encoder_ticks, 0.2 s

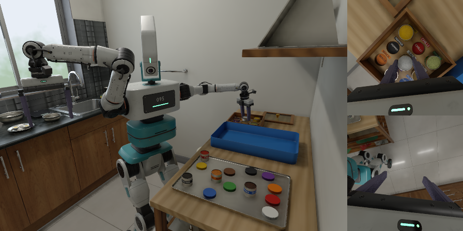R joints 136 -4 65 106 38 97 63, 139 -506 359, 0 0 -100, 0 -100 0, 128. L joints 108 116 -100 79 -106 87 -140, 178 770 63, 4 18 -98, 98 -22 0, 49. Torso joints 331. Base. Camera 1034 -586 614, -76 57 -32, 61 79 -3
3595,2000,2788,3258,2477,3154,2770,128,3273,3364,914,2942,847,3035,460,49,331,0,0,2048

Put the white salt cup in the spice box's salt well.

3595,2001,2788,3259,2478,3153,2770,128,3271,3368,881,2938,859,2996,462,59,331,0,0,2048
